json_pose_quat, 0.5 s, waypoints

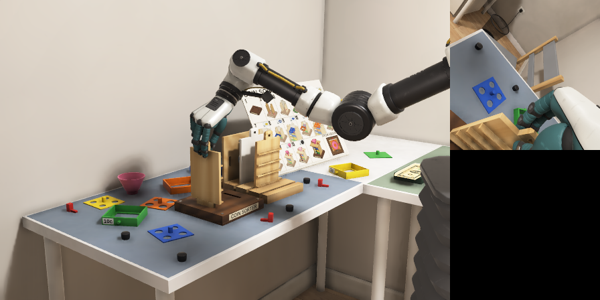R 645 -335 173, 24 -8 -97, 46 89 4, 3, tips 15 38 124, 24 56 125, 7 55 125, -10 43 56, -22 42 51. Base. Camera 339 992 516, 18 -95 -24, -98 -19 -1
{"arm": {"position": [0.645, -0.335, 0.173], "rotation": [0.129, 0.238, 0.963, -0.012], "gripper": 0.003, "thumb": [0.015, 0.038, 0.124], "index": [0.024, 0.056, 0.125], "middle": [0.007, 0.055, 0.125], "ring": [-0.010, 0.043, 0.056], "little": [-0.022, 0.042, 0.051]}, "base": [0.000, 0.000, 0.000]}

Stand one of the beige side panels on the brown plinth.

{"arm": {"position": [0.643, -0.336, 0.150], "rotation": [0.131, 0.238, 0.962, -0.011], "gripper": 0.000, "thumb": [0.021, 0.081, 0.098], "index": [0.019, 0.034, 0.114], "middle": [0.005, 0.033, 0.111], "ring": [-0.010, 0.043, 0.057]}}
